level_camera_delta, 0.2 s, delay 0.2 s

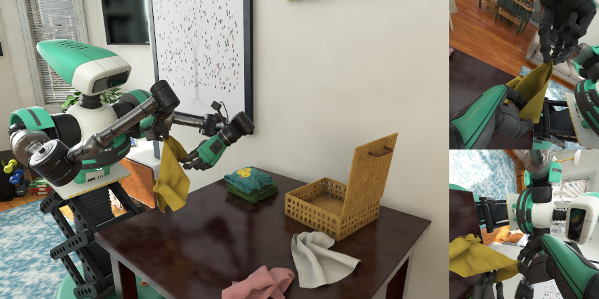R -194 297 1030, 30 71 64, -91 1 41, 0, tips 17 42 123, 24 57 125, 6 54 124, -10 43 56, -22 42 51. L -136 400 1100, -73 51 46, 35 -30 89, 19, tips 15 -29 125, 23 -61 126, 6 -65 125, -10 -41 66, -21 -39 60. Camera 1352, -1 32 95, 100 3 0

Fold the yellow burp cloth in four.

R500500500t500511496i498492497m500496498r500500500l500500500 L500500500500500500482t500491499i500511499m500508500r500500500l500500500
